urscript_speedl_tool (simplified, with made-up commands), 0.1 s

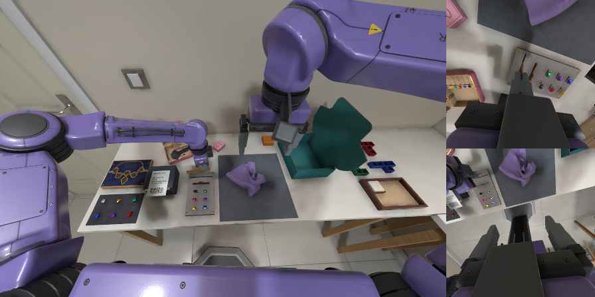R 96 265 219, 0 100 0, 100 0 -3, 94. L -83 547 346, 4 100 1, 19 0 -98, 2. Base. Camera 645, 0 77 63, 100 0 0

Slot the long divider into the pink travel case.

right: speedl(in_tool([0.000, 0.000, 0.000, 0.00, 0.00, 0.00]), a=5)
right: rq_move(0)
left: speedl(in_tool([-0.063, -0.052, -0.077, 0.04, 0.01, -0.69]), a=5)
left: rq_move(255)
set_base([0.000, 0.000, 0.00])
